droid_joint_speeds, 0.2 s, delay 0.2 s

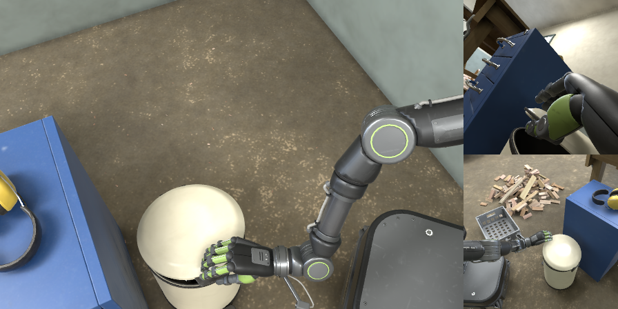R joints 75 -13 35 67 -15 73 -24, 531 193 417, 69 39 -61, 63 8 77, 33, tips 16 26 114, 25 76 114, 6 74 114, -11 75 111, -28 77 98. Torso joints 395. Camera 408 420 1341, 18 -48 -86, -94 -34 0

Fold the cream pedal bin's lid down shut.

[-0.39, -0.10, -0.05, -0.54, -0.21, -0.18, -0.15, 0.53, 0.000, -0.021, 0.000, 0.000, 0.010, 0.000, 0.000, 0.017, 0.000, 0.000, 0.021, 0.000, 0.000, -0.012, 0.002, 0.001]
